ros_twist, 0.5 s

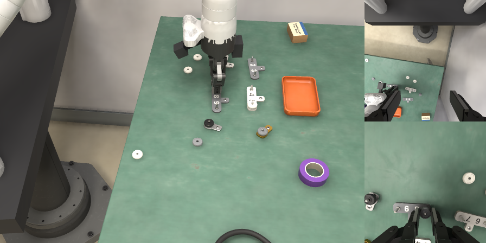R 627 -204 38, 0 0 -100, 0 100 0, 21. L 460 1 323, 0 0 -100, 0 100 0, 85. Camera 543 -953 730, 0 67 -74, 100 -3 -3

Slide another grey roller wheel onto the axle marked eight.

right_twist: {linear: {x: 0.000, y: 0.000, z: -0.008}, angular: {x: 0.00, y: 0.00, z: 0.00}}
right_gripper: {position: 0.036}
left_twist: {linear: {x: 0.000, y: 0.000, z: 0.000}, angular: {x: 0.00, y: 0.00, z: 0.00}}
left_gripper: {position: 0.085}
